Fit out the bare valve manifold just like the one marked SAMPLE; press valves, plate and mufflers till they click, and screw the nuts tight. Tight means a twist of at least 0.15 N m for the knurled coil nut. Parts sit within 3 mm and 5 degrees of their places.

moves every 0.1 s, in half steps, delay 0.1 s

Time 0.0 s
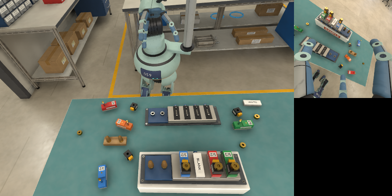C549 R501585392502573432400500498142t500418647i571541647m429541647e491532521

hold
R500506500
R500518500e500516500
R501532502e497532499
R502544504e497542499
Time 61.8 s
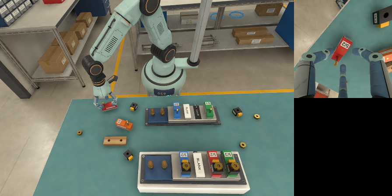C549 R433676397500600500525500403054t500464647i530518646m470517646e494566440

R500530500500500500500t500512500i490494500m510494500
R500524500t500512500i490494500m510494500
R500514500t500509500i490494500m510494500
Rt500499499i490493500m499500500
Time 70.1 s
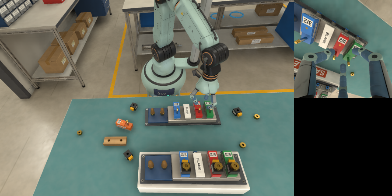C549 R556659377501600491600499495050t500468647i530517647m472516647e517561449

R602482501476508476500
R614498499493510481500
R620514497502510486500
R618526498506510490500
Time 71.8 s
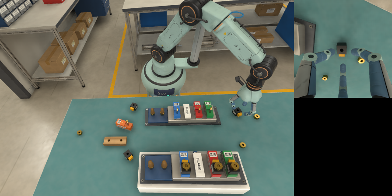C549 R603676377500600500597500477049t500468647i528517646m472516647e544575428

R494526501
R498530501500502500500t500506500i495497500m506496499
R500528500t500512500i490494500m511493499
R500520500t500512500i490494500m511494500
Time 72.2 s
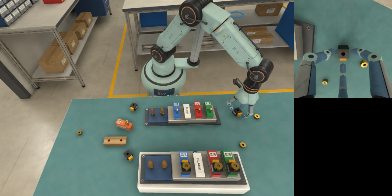C549 R601681377500600500597500476047t500469647i527516646m473516647e544576427

R500512500t500512500i490494500m510494500
Rt500502499i498498499m503499499
Rt500504497i494495496m507496496
R501504502t500508495i490492493m511494493
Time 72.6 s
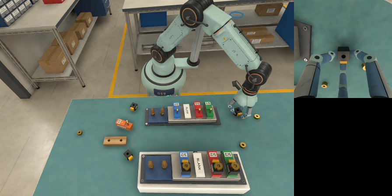C549 R601684377500600500597500476032t500478648i521514648m479512648e545576426

hold
Ri490492495
hold
Rm509494496
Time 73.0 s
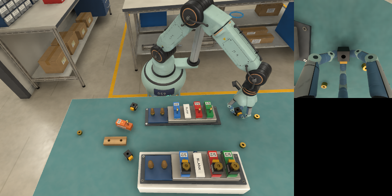C549 R601684377500600500597500476031t500478646i521513646m480512646e545577426

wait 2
R500488500500504500500
R498476501499514498500
R496466500495528496500
R491460500494542492500
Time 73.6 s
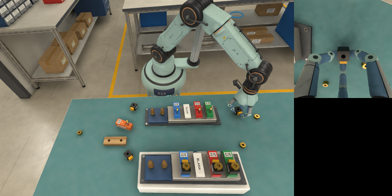C549 R601681377501600499595499469031t500477646i521513646m480511646e543575428

R487460500492552488500
R482464500490558485500
R480468501492560484500
R479470499494560485500
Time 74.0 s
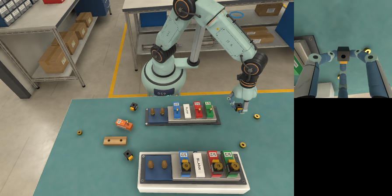C549 R599674377507599492579489439031t500477646i521513646m480511646e537570433

R478472498497560486500
R478476498500560487500
R478476498503562487500
R479478499508560489500
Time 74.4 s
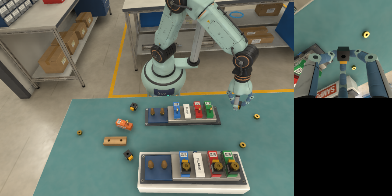C549 R594667376513598484536480409031t500477646i521513646m480511646e529565440

R481478498509560491500
R480480497507560492500
R478480498506560490500
R477482499508562489500
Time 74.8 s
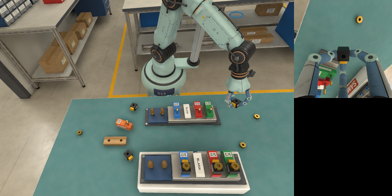C549 R590663376513598483497484401031t500477646i521513646m480511646e527564442

R476482497509562491500
R478484498507560492500
R478482498507562492500
R477482499507560492500
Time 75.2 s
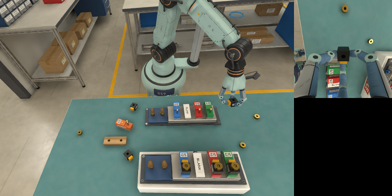C549 R585659375512598483451491413031t500477646i521513646m480511646e523563444

R474484498506562490500
R476484497506562490500
R476484497509560491500
R474484498509562491500i491492495
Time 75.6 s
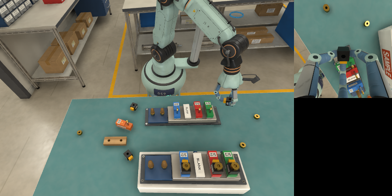C549 R580655375511598482417499444031t500477646i521513646m480511646e520562447

R473484496508560494500
R471484497512560496500
R470486495515562499500
R470488495517560502500
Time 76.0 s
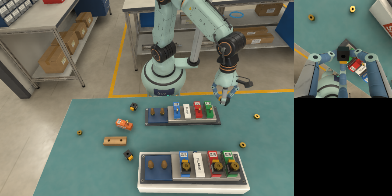C549 R574652374509599485401507487031t500477647i521512646m480511646e519561449

R465492493518560504500
R463498494516558505500
R469512496513552504500
R480522497508542503500
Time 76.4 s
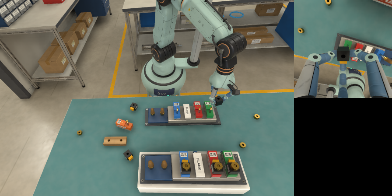C549 R566650373502600495406504533031t500477647i521512646m480511646e520562446

R490524498504526503500
R496522502501512502500
R500512500
hold
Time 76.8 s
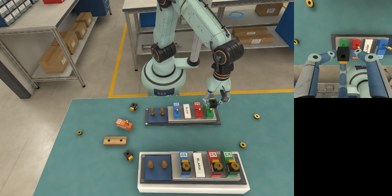C549 R563655373500600499415501553031t500477647i521512646m480511646e521563443

R500500500500500500500
hold
hold
R500504500499500498500
R499508498498500496500t500509496i491492496m508494497
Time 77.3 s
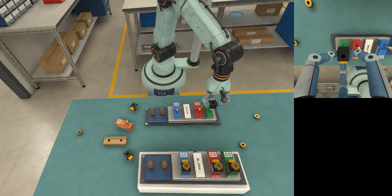C549 R563656373501600499415501553031t500477647i521512646m480511646e521563443

R497510499498500496500
R498512501
R500512500
R502510499
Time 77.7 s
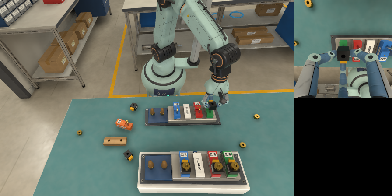C549 R563658373502600498415503553031t500477646i522512646m480511646e520563443

R500512500
R500512500
R500510500
R500510500
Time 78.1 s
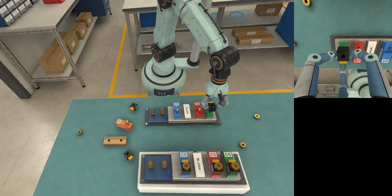C549 R563661373502600498415503553031t500477646i522512646m480511646e521563442

R500512500
R500514500
R500500500
hold
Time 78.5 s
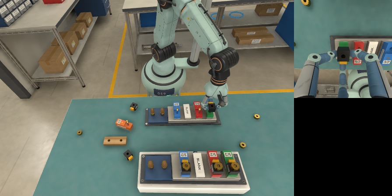C549 R563662373502600498415503553030t500477646i521512646m481510646e521563442

hold
hold
Rt501510496i490492496m507496497
hold
hold
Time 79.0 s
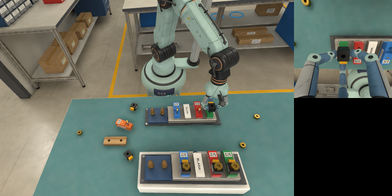C549 R563662373502600498415503553030t500477646i521513646m481510646e521563442

R500504500
R500508500
R500512500
R499512498
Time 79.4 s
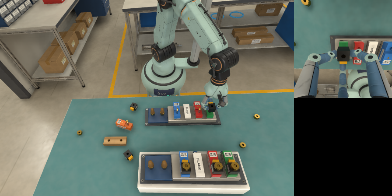C549 R563662373502600498415503553030t500478646i521513646m481510646e521563442

R499512498
R500512500
R500512500
R500512500
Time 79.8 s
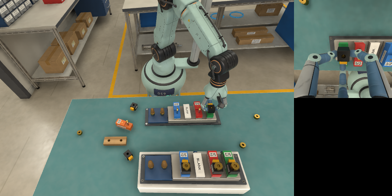C549 R563665373502600498415503553030t500478646i521513646m481511646e522564441

R499512498t501509496i491490495m506497497
R499510498
hold
R500502500
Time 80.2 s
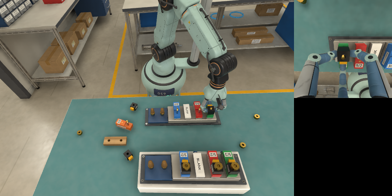C549 R563667373502600498415503553030t500478646i521513646m480511646e522564440

hold
hold
Rt501506498i494493497m505498498
Rt500502499i498498499m502499499
R501500497t500499500i501500500m499500500
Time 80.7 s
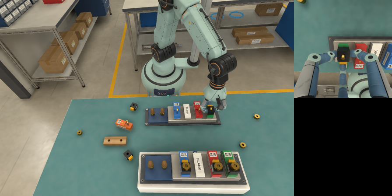C549 R563668373502600498415503553030t500477646i521513646m480511646e522564440

Rt500497500i503501500m497502500
Rt500497500i503501500m497502500
hold
Rt500498500i501500500
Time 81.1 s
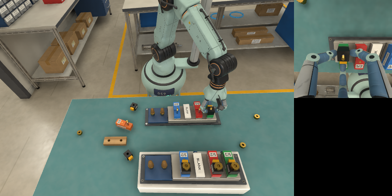C549 R563668373502600498415503553037t500474646i524514646m477513646e522564440

Rt500498500m499501500
Rm498501500
R500498500t500498500
hold
Rm499501501
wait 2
R500482500
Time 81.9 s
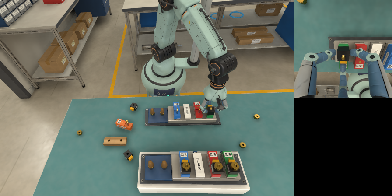C549 R563667373502600498415503553042t500471646i525514646m474515647e522564440

R496462502499498498500
R479446507495496498500
R456440511487494496500
R427454520474490493500
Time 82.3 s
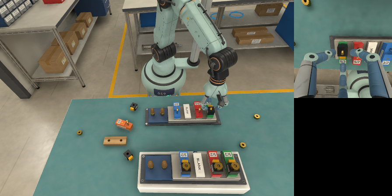C549 R562660373503600496415505552042t500471646i525514646m474515647e520562444

R403476525463486494500t500497501i504502501m498502500
R394494530462486500500
R393502528464484505500i503502500
R389510526482482514500
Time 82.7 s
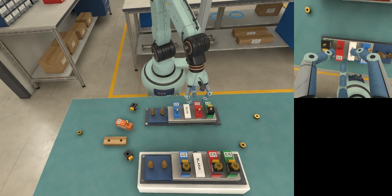C549 R543654378509596473411519541046t500469647i527515647m473516647e509558468

R387514525501482520500
R389516521511480521500
R389520524513480520500
R387522525510480520500
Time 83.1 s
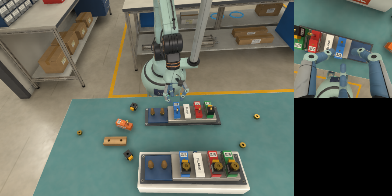C549 R515657384502595470403509524048t500468647i528516646m472517647e514558480

R385524526510480520500
R389526524515480515500
R389530521519480510500
R388536519527482504500
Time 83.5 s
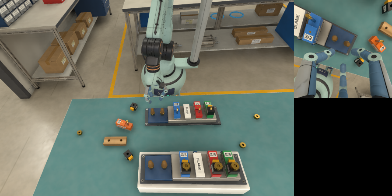C549 R494661389496597476401498511048t500468647i528516646m472517647e520558476

R393540519531484500500
R412544516527486495500
R432546513520490494500
R461540507511494499500
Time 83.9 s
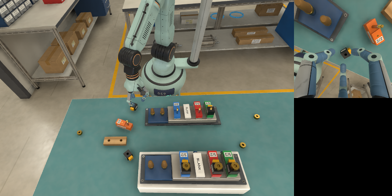C549 R472670394499600495400499497048t500468647i528516646m472517647e514559457

R483532502
R496518500503500501500
hold
R500500500500500500500
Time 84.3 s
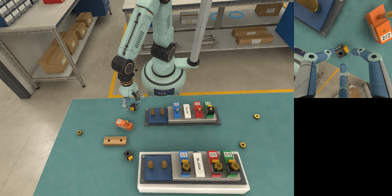C549 R467676395500600500400500495048t500468647i528516646m472517647e509561449

hold
hold
R504508500500498500500
R505518502t500507499i495497500m506496499
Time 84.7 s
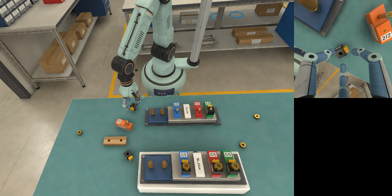C549 R467676395500600500400500495048t500468647i528516646m472517647e509561449

R503532501t500513499i490494500m511493499
R501542502t500513500i490494500m511493500
R500528500t500511500i490494500m510494500
Rt500502499i497498499m502498499
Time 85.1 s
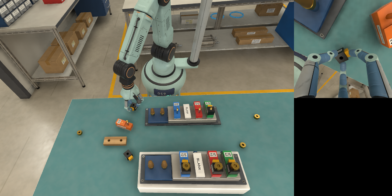C549 R467683395500600500400500494033t500477648i522513647m480513648e507562445

R501504502t500505496i493496496m505494495
Rt500508495i489494494m510491493
hold
Rt500509496
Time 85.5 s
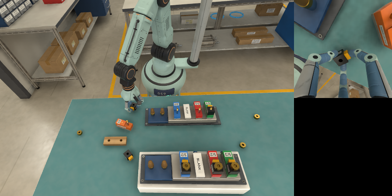C549 R467684395500600500400500494031t500477647i521512646m480513646e507562445

hold
hold
R500484500498494501500
R503468501498488501500
R511454499496474505500t500507497i492495497m508492496
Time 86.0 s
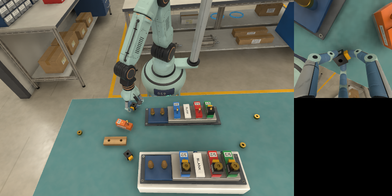C549 R468682395500600499400500491031t500477646i521512646m480513646e508561448

R520444494490460507500t500506498i494496498m506493497
R530442493486452512500m507493497
R539448493482446514500t500508497i493496497m508493496
R543456491484444513500t500509496i492495496m510492495
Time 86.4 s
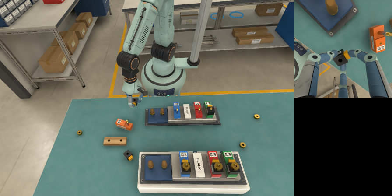C549 R471672394495600492406493466032t500476646i520512646m479512646e515559457

R545462490487442514500t500510496i491495496
R545470488489442514500
R546474490493442513500
R548474489497440513500i492494496
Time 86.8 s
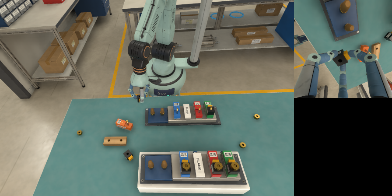C549 R481663392491597479431478431031t500477646i520512646m479512646e521558471

R547478487501440511500
R545482488503440510500
R547482487504438512500
R547484487502438512500
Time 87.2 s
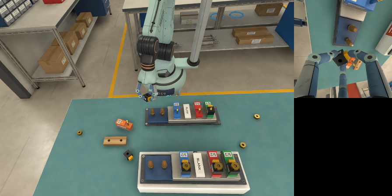C549 R493658388493596475477474406031t500477646i520512646m479512646e520558479

R545486488501440511500
R545486488501440511500
R544488489499440512500
R545488488497440513500
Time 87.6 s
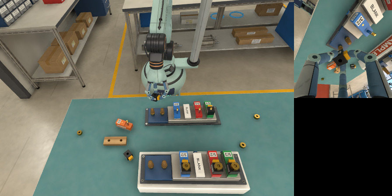C549 R501655386496596473517474405031t500477646i520512646m479512646e518558480

R545488488497440513500
R548490489496438513500
R548490489496440513500
R546490490494442514500i493495497m510491495
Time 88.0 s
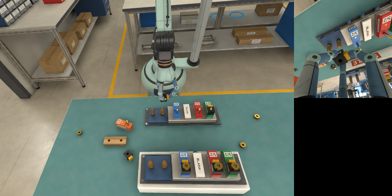C549 R512653383499595470561477424031t500477646i520512646m479512646e514558482

R547490487494440514500
R550492488496440513500
R551492485500442513500
R553492484506442512500
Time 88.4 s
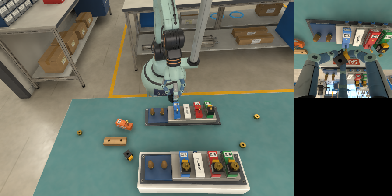C549 R524650380503594467592485464031t500476646i520512646m479512646e510558479

R553492484514442513500
R554494483521442514500
R556496482525444514500
R561500479526446511500
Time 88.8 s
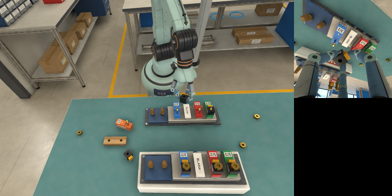C549 R534649377504597478600496501031t500476646i520512646m479512646e510558470

R562506481525448510500
R554518483522456507500
R543526487513464504500i494495498
R526528493507476501500
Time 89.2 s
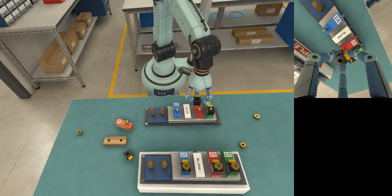C549 R548651374501600499591500541031t500476646i520512646m479512646e516561449

R509524500502488499500
R500514500
hold
hold
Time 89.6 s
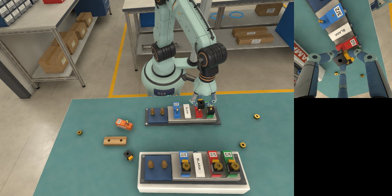C549 R550656373500600501587499549031t500476646i520512646m479512646e517561447

hold
R498502501
R499506503500498500500
R501510502
R501512502
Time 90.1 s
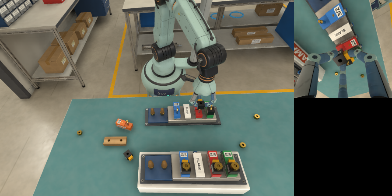C549 R550656373501600501587499549031t500477646i520512646m479512646e517561447

R500510500
R500510500
R500512500
R500512500i495494497m511491494
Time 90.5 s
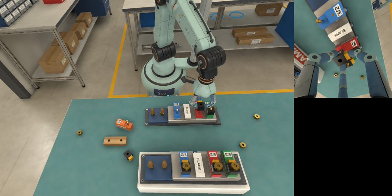C549 R550659373501600501587499549031t500476646i520512646m479512646e518562446

R500510500
R500510500
R500512500
R500512500
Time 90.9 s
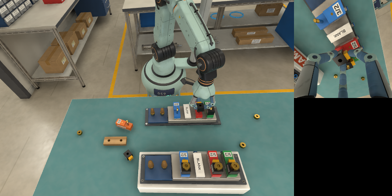C549 R550661373501600501587499549031t500476646i521511646m480512646e518562445

R500510500
R500510500t499510496i494496497m509490495
R500512500
R500512500
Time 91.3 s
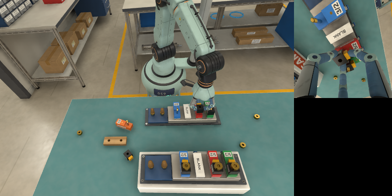C549 R550664373501600501587499549031t500476646i521511646m480512646e518562444

R498510501
R498510501
R500512500
R500510500
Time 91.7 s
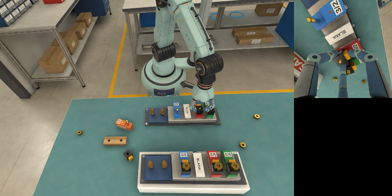C549 R550666373501600501587499549031t500477646i521511646m480512646e519563443

R500506500
hold
hold
R500500500500500500500
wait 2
